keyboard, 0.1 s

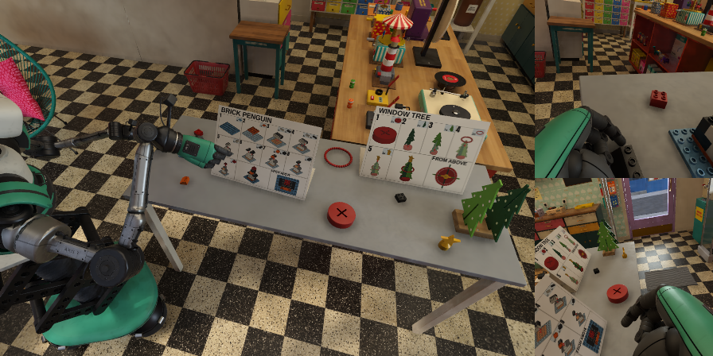R -138 594 629, 38 70 61, 85 0 -52, 29, tips 15 16 124, 15 77 125, 7 43 74, -10 40 66, -21 39 60. L -473 911 1006, 67 72 -16, -24 1 -97, 43, tips 15 -5 125, 15 -82 125, 6 -43 74, -9 -40 66, -21 -39 60. Base. Camera 929, 1 75 66, 100 -1 0

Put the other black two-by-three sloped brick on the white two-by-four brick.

L> x5 thumb 0 -2 0 index 0 2 0
